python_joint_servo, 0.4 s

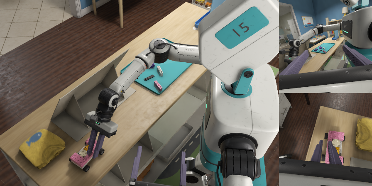R joints 92 3 -103 66 -80 49 -6, 565 136 71, 20 46 -86, 92 -39 1, 20. L joints -8 45 39 123 -38 90 -48, 280 225 303, 5 -100 -7, -100 -5 0, 128. Torso joints 337. Base. Camera 257 709 1099, 13 -67 -73, -98 -20 0
right.servo_j([1.613, 0.044, -1.805, 1.155, -1.392, 0.851, -0.096])
right.gripper.move(0.020)
left.servo_j([-0.137, 0.785, 0.681, 2.149, -0.667, 1.568, -0.841])
left.gripper.move(0.128)
torso.move(0.337)
base.move(0.000, 0.000, 0.000)

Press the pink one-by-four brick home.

right.servo_j([1.586, 0.036, -1.814, 1.131, -1.388, 0.856, -0.119])
left.servo_j([-0.133, 0.789, 0.675, 2.144, -0.667, 1.566, -0.841])
